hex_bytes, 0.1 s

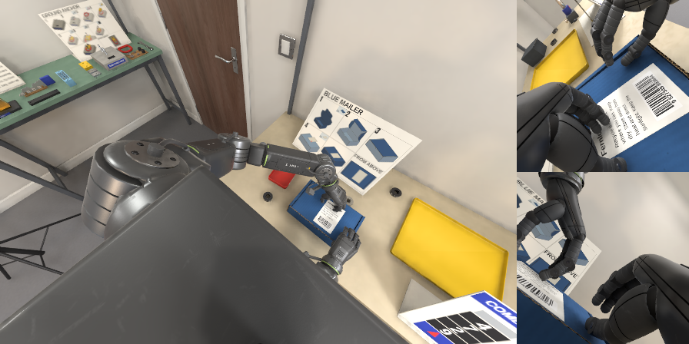R 309 648 122, 54 59 61, 39 -81 43, 13, tips 13 27 104, 18 53 105, 4 53 106, -11 53 102, -23 55 92. L 278 653 227, -1 100 0, -81 -1 58, 38, tips 13 -14 104, 17 -65 105, 3 -63 105, -10 -65 102, -23 -67 92. Base. Head 42 60. Camera 1600, 0 87 50, 100 0 0

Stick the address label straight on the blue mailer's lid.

800800800800800800B978008008008008008008008008008008008008008008007E77F87FD8008008008568008008008008008008087F780D800800800800800800800800800800800
